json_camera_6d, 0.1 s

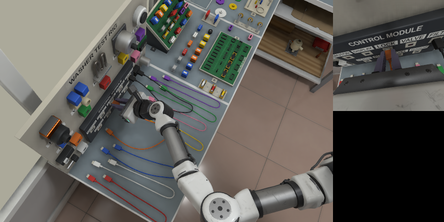R -188 -28 1034, -77 -15 62, 46 -80 38, 16. Camera 1095, 9 -39 -92
{"arm": {"position": [-0.188, -0.028, 1.034], "rotation": [-0.441, -0.580, -0.685, 0.465, -0.800, 0.379], "gripper": 0.016}}

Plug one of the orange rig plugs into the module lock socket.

{"arm": {"position": [-0.198, -0.033, 1.035], "rotation": [-0.436, -0.580, -0.689, 0.465, -0.800, 0.379], "gripper": 0.000}}
